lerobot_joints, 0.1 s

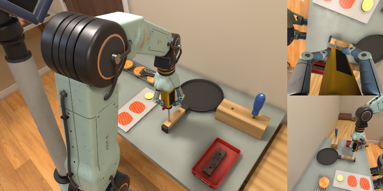R joints -26 0 118 -4 54 28, 328 162 171, 0 2 -100, 100 -1 0, 37, tips 0 -22 145, 25 14 146, -25 14 146. Torso joints 249. Base. Camera -15 -277 768, 34 62 -70, 81 -58 -12
{"j1.pos": -25.8, "j2.pos": 0.3, "j3.pos": 117.8, "j4.pos": -3.7, "j5.pos": 53.5, "j6.pos": 28.4, "grip.pos": 26, "thumb_x.pos": 0.0, "thumb_y.pos": -21.8, "thumb_z.pos": 145.0, "index_x.pos": 25.4, "index_y.pos": 14.0, "index_z.pos": 145.5, "middle_x.pos": -25.5, "middle_y.pos": 13.5, "middle_z.pos": 145.6, "t1.pos": 248.6, "forward.pos": 0.0, "left.pos": 0.0, "turn_left.pos": 0.0}

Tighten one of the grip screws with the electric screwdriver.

{"j1.pos": -25.8, "j2.pos": 0.7, "j3.pos": 118.3, "j4.pos": -3.7, "j5.pos": 52.4, "j6.pos": 28.5, "grip.pos": 16, "thumb_x.pos": 0.0, "thumb_y.pos": 0.3, "thumb_z.pos": 133.9, "index_x.pos": -16.5, "index_y.pos": -3.3, "index_z.pos": 117.0, "middle_x.pos": 17.1, "middle_y.pos": -1.9, "middle_z.pos": 117.6, "t1.pos": 248.4, "forward.pos": 0.0, "left.pos": 0.0, "turn_left.pos": 0.0}
